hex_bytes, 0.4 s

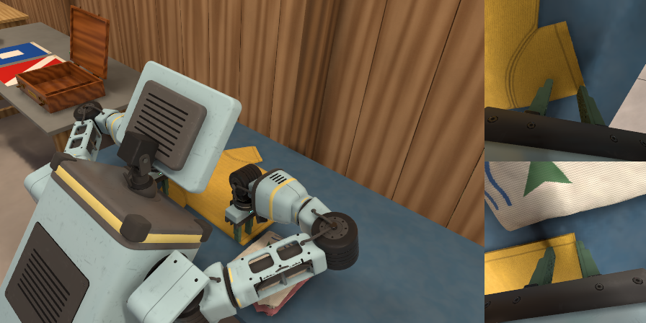R 29 848 809, -1 100 -1, -70 -1 -72, 34. L -251 843 972, 1 100 1, -69 1 -72, 40. Base. Camera 872, 2 58 81, 100 -3 0

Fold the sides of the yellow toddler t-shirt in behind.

8047EE85B800800800AFB7F37FB854800800800A32800800800
